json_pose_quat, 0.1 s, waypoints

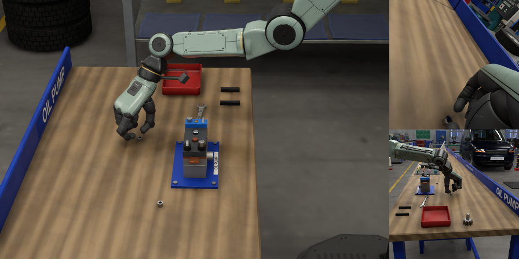R 726 1 834, 0 0 -100, 70 71 0, 9, tips 22 36 128, 23 77 130, 8 52 87, -13 49 77. Base. Camera 471 1494 1859, 5 -83 -56, -100 -5 -2
{"arm": {"position": [0.726, 0.001, 0.834], "rotation": [0.001, 0.380, 0.925, 0.000], "gripper": 0.009, "thumb": [0.022, 0.036, 0.128], "index": [0.023, 0.077, 0.130], "middle": [0.008, 0.052, 0.087], "ring": [-0.013, 0.049, 0.077]}, "base": [0.000, 0.000, 0.000]}

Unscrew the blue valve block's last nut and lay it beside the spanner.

{"arm": {"position": [0.725, 0.001, 0.850], "rotation": [0.002, 0.379, 0.925, 0.000], "gripper": 0.008, "thumb": [0.022, 0.037, 0.128], "index": [0.023, 0.075, 0.130], "ring": [-0.014, 0.049, 0.078]}}
